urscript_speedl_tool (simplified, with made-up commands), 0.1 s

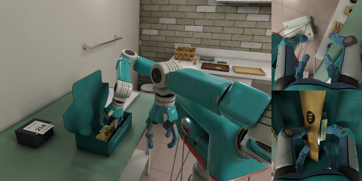R -118 536 815, -32 94 12, -38 -24 89, 53, tips 0 -33 123, 33 0 123, 0 34 123, -34 0 123. L 85 380 504, -1 100 0, -72 -1 -69, 66, tips 0 44 124, 35 0 124, 0 -35 124, -35 0 124. Base. Camera 605, 1 40 92, 100 -2 0

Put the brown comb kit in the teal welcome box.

right: speedl(in_tool([-0.002, -0.002, -0.048, 0.00, 0.00, 0.00]), a=5)
right: rq_move(148)
right: set_thumb([0.000, 0.000, 0.000])
right: set_index([0.000, 0.000, 0.000])
right: set_middle([0.000, 0.000, 0.000])
right: set_ring([0.000, 0.000, 0.000])
left: speedl(in_tool([0.000, 0.000, 0.000, 0.00, 0.00, 0.00]), a=5)
left: rq_move(164)
left: set_thumb([0.000, -0.043, 0.000])
left: set_index([-0.039, 0.000, 0.000])
left: set_middle([0.000, 0.039, 0.000])
left: set_ring([0.039, 0.000, 0.000])
set_base([0.000, 0.000, 0.00])
